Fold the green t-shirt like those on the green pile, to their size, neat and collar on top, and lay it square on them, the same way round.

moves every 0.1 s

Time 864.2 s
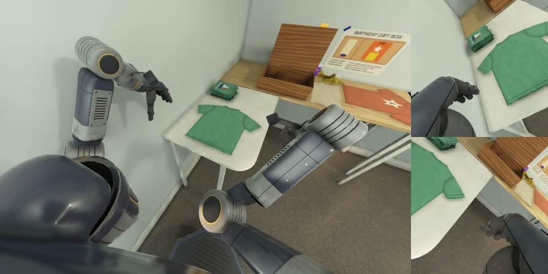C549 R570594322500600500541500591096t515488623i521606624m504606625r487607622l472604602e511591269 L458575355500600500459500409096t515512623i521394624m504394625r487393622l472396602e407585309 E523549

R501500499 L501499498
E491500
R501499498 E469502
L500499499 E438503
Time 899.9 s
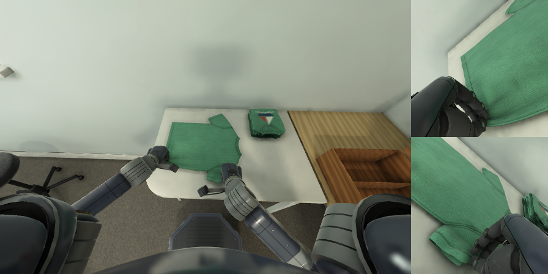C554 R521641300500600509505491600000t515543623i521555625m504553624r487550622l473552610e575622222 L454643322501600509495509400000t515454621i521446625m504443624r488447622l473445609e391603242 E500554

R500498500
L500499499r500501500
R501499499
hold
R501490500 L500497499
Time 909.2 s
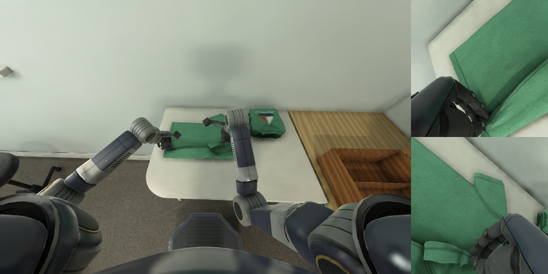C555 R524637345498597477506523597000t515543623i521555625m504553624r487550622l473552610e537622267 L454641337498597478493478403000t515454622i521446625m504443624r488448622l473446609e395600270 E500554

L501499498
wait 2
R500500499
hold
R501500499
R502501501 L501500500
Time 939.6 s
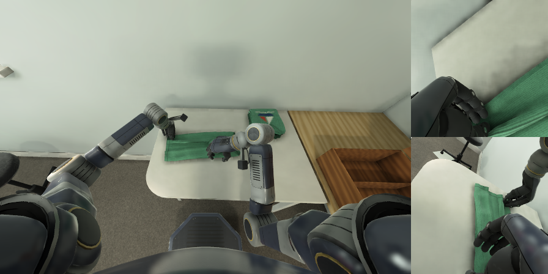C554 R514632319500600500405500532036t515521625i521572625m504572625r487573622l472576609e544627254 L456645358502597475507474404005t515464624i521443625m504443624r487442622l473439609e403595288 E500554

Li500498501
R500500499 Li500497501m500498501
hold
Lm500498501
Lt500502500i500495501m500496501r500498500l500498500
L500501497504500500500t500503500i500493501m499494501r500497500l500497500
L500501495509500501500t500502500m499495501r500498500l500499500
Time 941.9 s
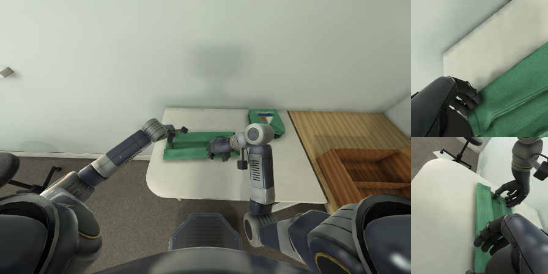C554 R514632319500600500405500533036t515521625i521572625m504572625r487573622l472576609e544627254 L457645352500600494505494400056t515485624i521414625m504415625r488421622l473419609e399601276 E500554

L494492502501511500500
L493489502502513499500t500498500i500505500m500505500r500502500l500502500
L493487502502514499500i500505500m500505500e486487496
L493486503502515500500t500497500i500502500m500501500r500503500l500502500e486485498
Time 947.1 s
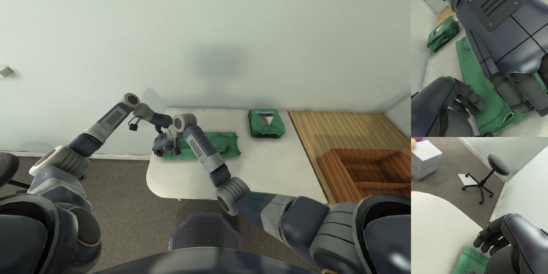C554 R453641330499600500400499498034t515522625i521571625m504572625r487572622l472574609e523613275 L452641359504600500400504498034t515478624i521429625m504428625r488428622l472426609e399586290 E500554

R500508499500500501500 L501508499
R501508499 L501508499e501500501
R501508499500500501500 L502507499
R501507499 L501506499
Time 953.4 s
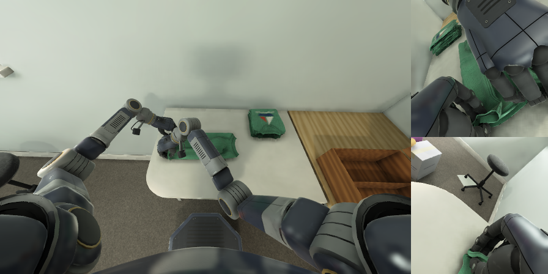C554 R456646331497600500400497498004t516540623i521558625m504560625r487556621l472557609e524616273 L455646360511599501401511498007t515464624i521443625m504442625r487446622l472444609e401590290 E500554

Rt501511496r500499500l500499500 Lr500497500l500496500
Rt501512495i500492497m500495498 Lt500496499i500501500r500502500l500502500
Rt501512495i500491497 Lt501489496i500504498m500502499
Lt502482493i500508497m500504498
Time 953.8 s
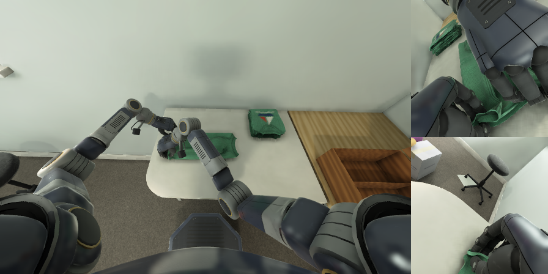C554 R456646331497600500400497498002t516542622i521558625m504559625r487555621l472556609e524616273 L455646360511599501401511498004t515462623i521444625m504442625r487445622l472443609e401590290 E500554

Lt502483493m500504498
hold
hold
Rt501513495
hold
Rr500499500
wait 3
R501497498500500501500m500495498 L501497499500500502500
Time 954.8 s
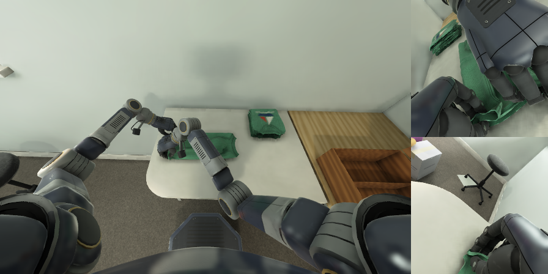C554 R456646330497600500400497498002t516542622i521558625m504559625r487555622l472556609e525616273 L455646360511599501401511498001t516459622i521443624m504443624r487446622l472444609e401590290 E500554

R502493498500500502500 L503493499
R504488499 L505487499
R506483499 L506483499500500501500
R508481499 L508481499
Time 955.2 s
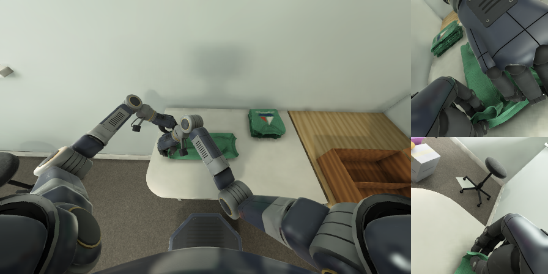C554 R457640330495600500400495498001t516542622i521558625m504559625r487555622l472556609e525616273 L457640359509600501400509498001t516459622i521443625m504443624r487446622l472444609e400588290 E500554

R510481500 L511480499
R512480500 L513479499e499490506
R513481500 L513481499e500490507
R509488499 L508489499e501495505
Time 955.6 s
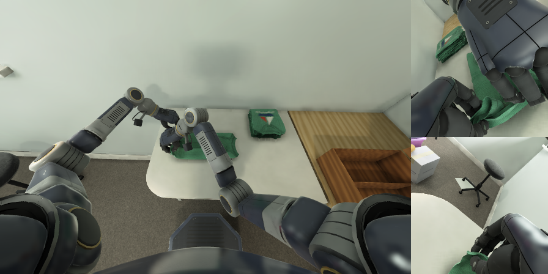C554 R462633330495600501400495498001t516542622i521558625m504559625r487554622l472556609e525615274 L461633359508600500400508498001t516459622i521443625m504443624r487446622l472444609e399584292 E500554

L503496499
L501499499
hold
hold
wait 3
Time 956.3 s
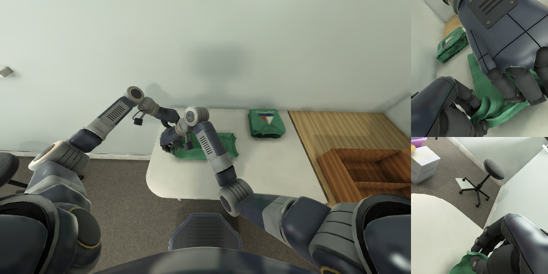C554 R462632330495600500400495498001t516542622i521558625m504559625r487554622l472556609e525615274 L462632359509600500400509498001t516459622i521443625m504443624r487446622l472444609e399583292 E500554

hold
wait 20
R509489499500500501500 L509490499500500501500
R517480499500500502500 L517480499500500502500
R521477499500500503500 L522476499500500502500
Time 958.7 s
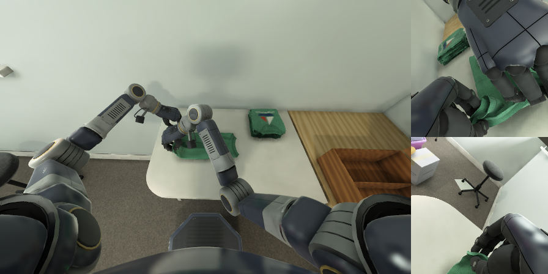C555 R466628330494600500400494498001t516542622i521558625m504559625r487554622l472556609e526615275 L465628359507600500400507498001t516459622i521443625m504443624r487446622l472444609e400582294 E500554

R524477499 L524476499500500502500
R525478500499500502500 L525477499500500503500e508484514
R526479500499500502500 L526479499e510484515
R527482500500500502500 L528482499500500502500e512487515
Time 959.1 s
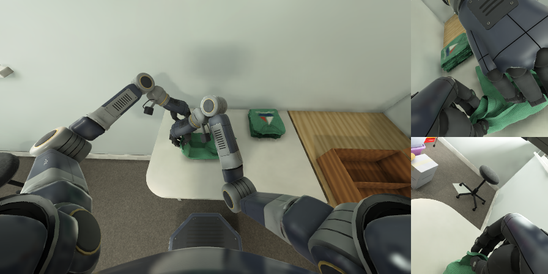C554 R476618330490600500400490498001t516542622i521558625m504559625r487554622l472556609e528615277 L476618359504600500400504498001t516459622i521443625m504443624r487446622l472444609e403576300 E500554

R528484500500500502500 L529484500500500502500t502486495e515488516
R530486500500500502500 L530486500500500502500
R531488500500499502500 L531488500500500502500
R532493499500499502500 L531492499500500502500i499509497m500504499r500501500l500501500
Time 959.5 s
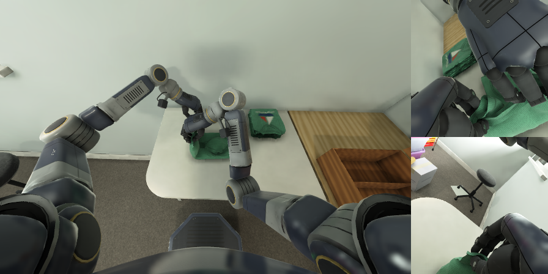C554 R489612330487599500401487498001t516542622i521558625m504559625r487554622l472556609e531615279 L488612359500600500400500498001t516459623i521443625m504443624r487446622l472444609e410570306 E500554

R531496500500500502500e516502504 L531495500501500502500t502486494
R531500500499500502500e522504503 L531499500501500502500
R531503500e526505502 L531503499500500502500t502485494i499510497m500504499
R530507500500500502500e527506499 L530507499500500502500
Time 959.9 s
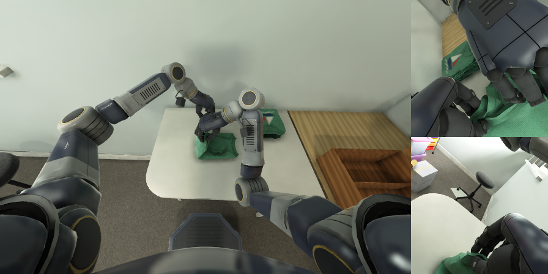C554 R501612330484599500401484498001t516542622i521558625m504559625r487554622l472556609e540617280 L500611359498600500400498498001t516459623i521443625m504443624r487447622l472445609e420568312 E500554

R529510499500500502500e525506495 L529510500500500503500m500505498r500501500
R528513499500500502500e520506493 L528513500i499510496l500501500
R526516500500500502500e516505492 L526515499501500502500t502484494
R524518500499500502500e512505491 L524518499501500502500
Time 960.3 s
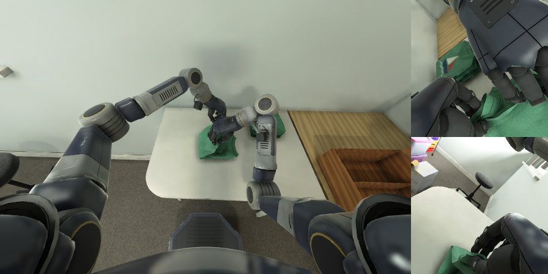C555 R513617330481598500402481498001t516542622i521558625m504559625r487554622l472556609e549620276 L513617360494600500400494498001t515459623i521443625m504444625r487448622l472446609e431568315 E500554

R523518500e510504491 L523518500500500502500
R521519500500500501500e511505491 L520519499500500502500i500511496
R519519499500500502500e512505491 L519519499501500502500
R517519499500500502500e509504491 L517519499500500502500
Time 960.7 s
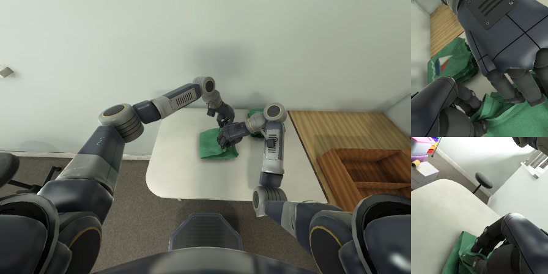C555 R524626330477597499403477498001t516542622i521558625m504559625r487554622l472556609e554622271 L524626360490599500401490498000t515459623i521443625m504444625r487448622l472446609e441571316 E500554

R515518499500500502500 L515517499500500502500
R512516499500500502500 L512515499501500502500r500501500
R509513500 L508513499501500502500
R504507499 L504507499500500501500
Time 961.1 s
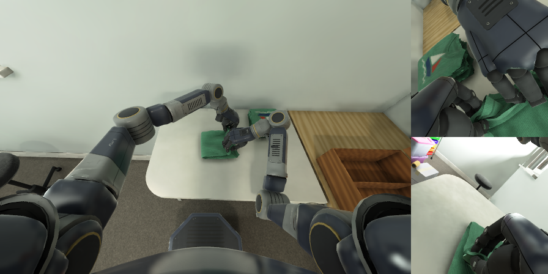C555 R530634331475597499403475498001t516542622i521558625m504559625r487554622l472556609e556623268 L529634360486599500401486498000t516459623i521443625m504444625r487448622l472446609e449573316 E500554

R501501499
R500499499501500500500
hold
R499499499
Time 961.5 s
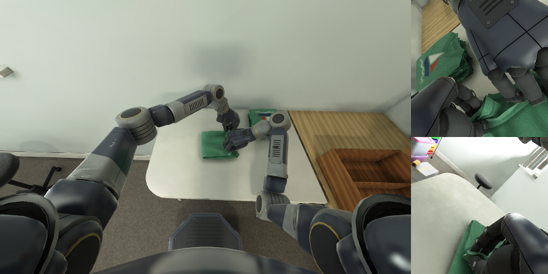C554 R530634331474597500403474498001t516542622i521558625m504559625r487554622l472556609e556623268 L529634360486599500401486498000t516459623i521443625m504444625r487448622l472446609e450573316 E500554

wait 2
R499499499
R498499499 L498500498
hold
L499499499
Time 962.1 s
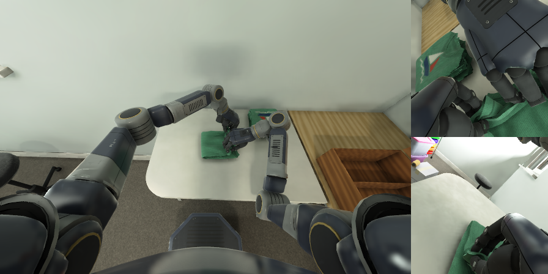C554 R530634331475597500403475498001t516542622i521558625m504559625r487554622l472556609e556623268 L529634360486599500401486498000t516459623i521443625m504444625r487448622l472446609e449573315 E500554

hold
L500499499
hold
R500500499 L500501499
R501502499 L501502499
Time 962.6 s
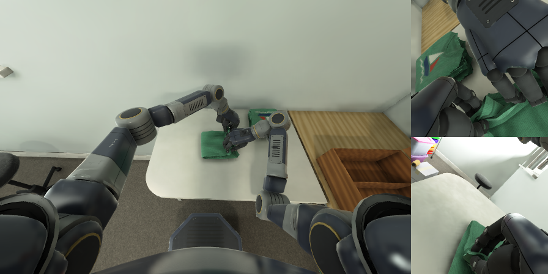C554 R530635331474597500403475497001t516542622i521558625m504559625r487554622l472556609e556623268 L529635360486599500401486498000t516459623i521443625m504444625r487448622l472446609e450573315 E500554

R502504499 L502504499
R503505499500500499500 L503505499
R503506499 L503506499
R503507499500500499500 L503506499
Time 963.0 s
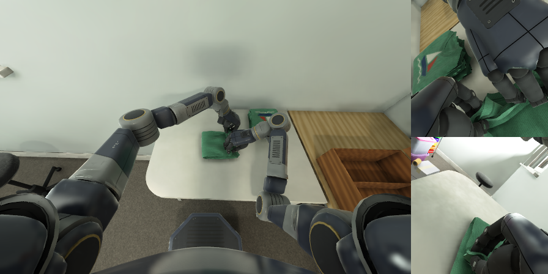C555 R531637331475597500403475498001t516542622i521558625m504559625r487554622l472556609e556624267 L531637360486599500401486498000t516459623i521443625m504444625r487448622l472446609e451574315 E500554

R503507499500500499500 L503506498
R503506499500500499500 L502506499
R503505499500500499500 L502506499
R502504499500500499500 L503504499
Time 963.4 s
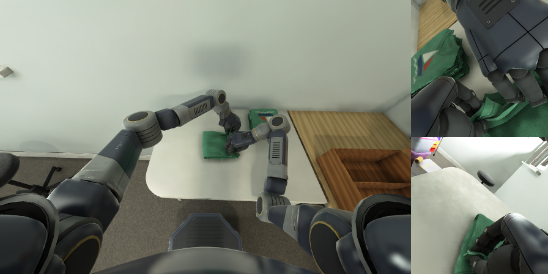C554 R533640331477597500403477497001t516542622i521558625m504559625r487554622l472556609e556624267 L532640360486599500401486498000t516459623i521443625m504444625r487448622l472446609e454575314 E500554

R501503499 L502502499
hold
hold
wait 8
R500499499500500498500 L500499499500500499500
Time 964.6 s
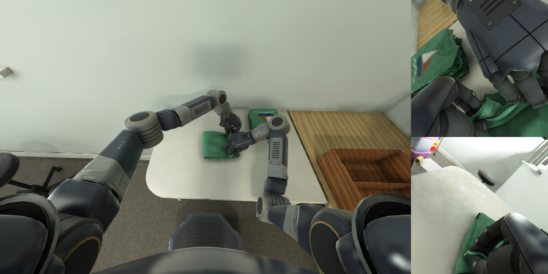C554 R533641330477597499403477498001t516542622i521558625m504559625r487554622l472556609e556624266 L533641360486599500401486498000t516459623i521443625m504444625r487448622l472446609e454576314 E500554

R501499499 L500499499500500498500t501490496i499508497m501503499r500498500l500498500
R501499499500500498500t501508498i499493498m501496499r500501500l500501500 L500499499500500497500t500499499i499502499m500499500r500494500l500495500e497499500
R501499499500500497500t500497501i500500499m501500500r500505500l500506500 L501499499500500497500t500508501i500497500m500496500r500492499l499492500
R501499499501500497500t499491502i500503500m500503500r500508500l501507500 L501499499500500498500t500510501i500495500m500494500r500492499l500492500
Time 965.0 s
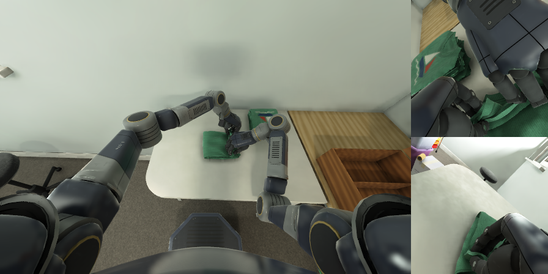C554 R534641330480598499402480498002t516542622i521558625m504559625r487555622l472557609e556624267 L533641360489599500401489498002t515460623i521443625m504443625r487445622l472443609e453576314 E500554

R501499499501500498500t499489502i500505500l500507500 L501499498500500498500t500510501i500495500r500494500l500494500
R501500499500500498500t499488501i500507501m500505500r500506500l500506500 L501499498501500497500t500508500i500495500m500495500r500494500l501494500
R500500499500500498500t500493501i500504501l500505500 L500500499501500497500t500504500i500496500r500495500l500495500
R500499499500500498500t500495500i500504500m500505500r500505500l500505500 L500500499500500497500t500504500i500495500m500496500r500495500l500495500
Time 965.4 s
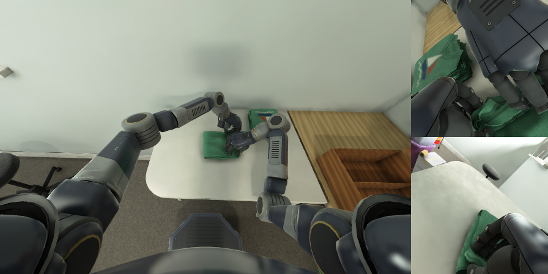C554 R535641331484599500401484497021t515529624i521565625m504564625r487564622l472566609e556624267 L534641360494600500400494498020t515471624i521436625m504436625r487436621l472434609e452577314 E500554

R501499499500500497500t500497500i500503500l500504500 L501499499500500497500t500504500i500495500m500495500r500495500l500495500
Rt500496500i500505500m500505501r500505500l500505500 L501499499500500498500t500504500i500496500m500495500r500495500l500495500
R501499499500500498500 L501499499500500498500t500504500i500496500m500496500r500496500l500496500
R501499499500500497500t500495500i500505500m500505500r500505500l500505500 L501499498500500497500t500504500i500496500m500496500r500496500l500496500
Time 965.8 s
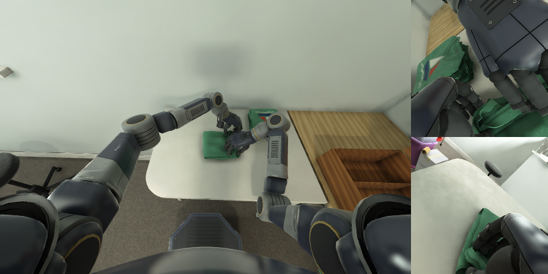C554 R535641330487599500401487498028t515525624i521569626m504568625r487569622l472571609e557623267 L535641360497600500400497498029t515475624i521431625m504431625r487430621l472428609e451578314 E500554

R501499499i500503500 L500499498500500497500
R500499499501500499500
L499499499
hold
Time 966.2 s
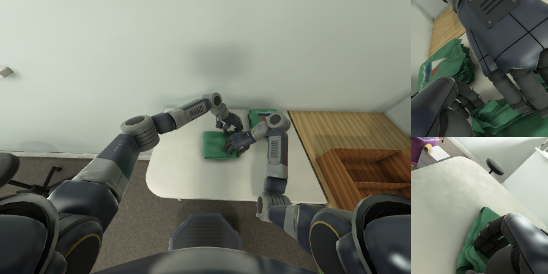C554 R536641330489599500401489498036t515521624i521572626m504573625r487573622l472575609e557624267 L535640360500600500400500498035t515478624i521428625m504428625r487427621l472425609e450579313 E500554

hold
hold
R502500499 L502499499500500499500
R506500500 L505500499500500498500
R507500500 L507500499501500497500
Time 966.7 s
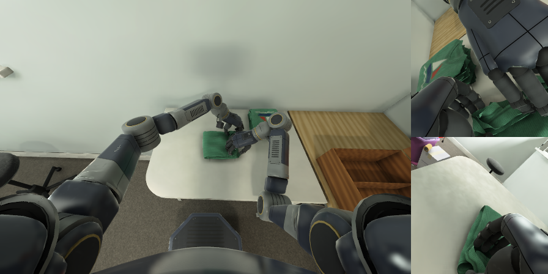C554 R538641331489599500401489498036t515521624i521572626m504573625r487573622l472575609e557623267 L537641360502600500400502498035t515478624i521428625m504428625r487427621l472425609e451580313 E500554

R506500499500500499500 L507499499501500497500
R506499499 L506499499500500497500
R507499500 L506500499
R507500500 L506500499500500498500
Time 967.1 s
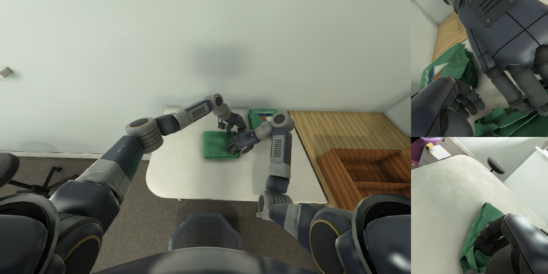C554 R541641331490600500401490498036t515521624i521572626m504573625r487573622l472575609e558623268 L540641360505600500400505498035t515478624i521428625m504428625r487427621l472425609e453581313 E500554

R507500499 L506499499501500497500
R506500499 L505499500501500497500
R506500499 L506499499500500497500
R506500499500500499500e508499501 L506500499500500497500
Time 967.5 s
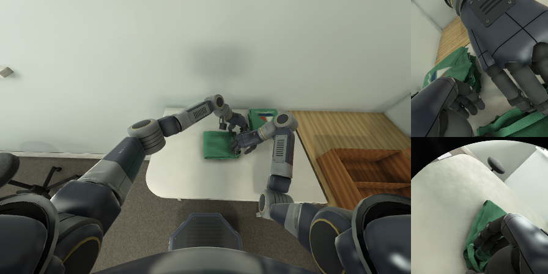C554 R544641331490600500401490498036t515521624i521572626m504573625r487573622l472575609e559623268 L544641360510599500401510498035t515478624i521428625m504428625r487427621l472425609e455582312 E500554

R507500499e509499501 L506500499500500498500
R507500499e507499501 L506500499500500498500
R506500500e506499501 L506499499500500497500
R506499500e506498502 L505499499500500497500
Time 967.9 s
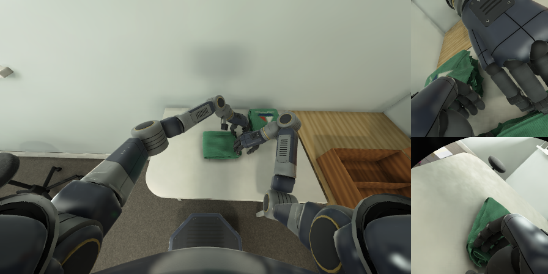C554 R547641331491600500400491498036t515521624i521572626m504573625r487573622l472575609e562623268 L546641360514599500401514498035t515478624i521428625m504428625r487427621l472425609e457582311 E500554

R506499499e506499501 L505499499501500497500
R504496497500503500500e505500498 L504496499
R503491495500506502500e503501495 L501491500500500499500
R503488493500508503500e501502493 L500487500500500498500
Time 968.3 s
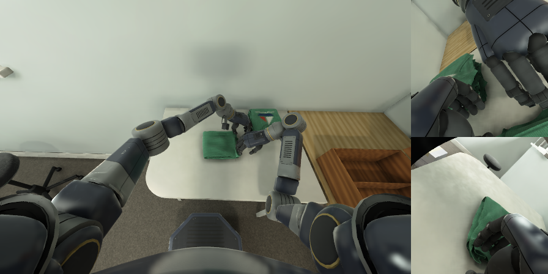C555 R549640330490599501401490502036t515521624i521572626m504573625r487573622l472575609e564623267 L548639361516599501401516498035t515478624i521428625m504428625r487427621l472425609e458582311 E500554

R504487492500510503500e500503491 L499487500500500498500
R504487491500510503500e500503491 L499487501500500498500
R504487492501509503500 L499487501500500498500
R504488493501509503500 L499488500500500498500
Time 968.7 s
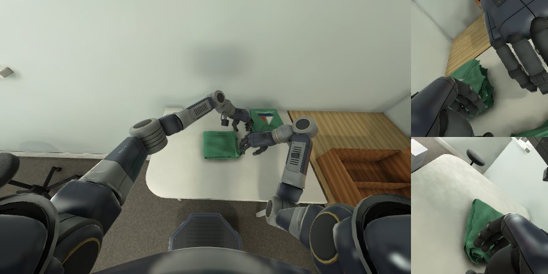C554 R551633326485599504403484518036t515521624i521572626m504573625r487573622l472575609e563624262 L549633361519598500402519498035t515478624i521428625m504428625r487427621l472425609e456581312 E500554

R503490494500507502500 L499490500
R501494496500504501500 L499495499500500499500
L500498499
hold
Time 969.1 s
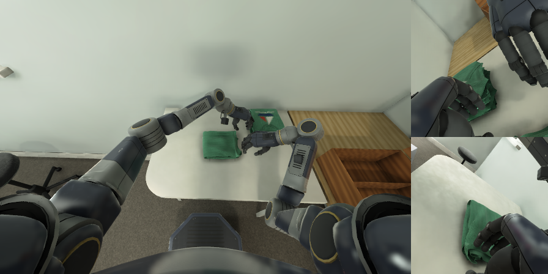C554 R552631325483598505404483524036t515521624i521572626m504573625r487573622l472575609e563625261 L549632362521598500402521498035t515478624i521428625m504428625r487427621l472425609e456581312 E500554

R499500499
Ri500501500 L498499498t500501500r500499500l500499500
R495498499499503500500 L494498498
R491497499499506501500t500499500m500501500r500501500l500501500 L489497498i500499500m500499500
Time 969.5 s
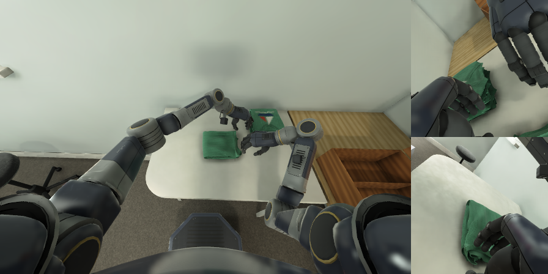C554 R551631325483598504405482527037t515521624i521573626m504573625r487573622l472575609e562625260 L547631361521598500402521498036t515479624i521428625m504428625r487426621l472425609e454581312 E500554

R488497498499508501500 L487497498499500501500
R487496498499509501500t500499500i500501500m500501500r500502500l500502500 L486497498t500501500i500499500m500498500r500499500l500499500
R487496498499510501500m500501500 L485496498499500501500i500499500e487497501
R486496498499511501500t500499500i500501500m500501500 L484496498t500502500i500499500l500499500e486496502
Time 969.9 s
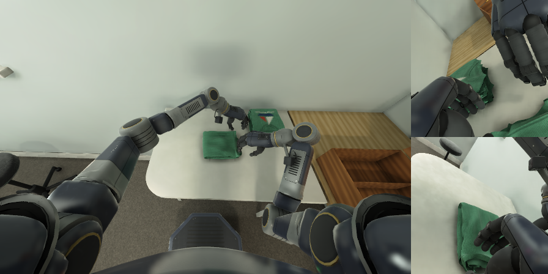C554 R545630325482598505411482541038t515520624i521574626m504574625r487575622l472577609e559626256 L541630361519598499402519497038t515480624i521426625m504426625r487426621l472424609e449581313 E500554

R485496498499512501500 L483495499499500501500
R484496498499512501500t500498500i500501500m500501500r501501500l500501500 L482495498i500499500m500499500r500499500l500499500
R483496498499513501500 L481495497499500501500
R482495498499513502500i500501500m500501500r500501500 L480496497498499502500t500501500i500499500r500498500l500498500
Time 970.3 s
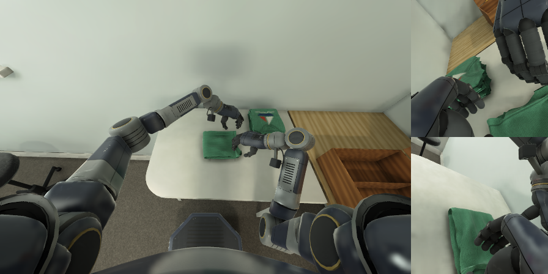C554 R539628325482598507419481556041t514519624i521575626m504575625r488575622l472577609e556627250 L534628361518598498402518497040t515481624i521425625m504425625r487425621l472423609e442580313 E500554

R482495498498514502500i500501500m500501500 L480495498i500499500
R482496498498514501500t501499500i500501500m500501500r500501500l500501500 L479495498498500501500t500502500i500499500m500499500
R481497498498515501500i500501500m500501500 L478496498498500501500i500499500
R480496498498515501500t500498500i500501500m500501500r500501500l500502500 L478496498498500501500i500499500m500499500r501499500l500499500
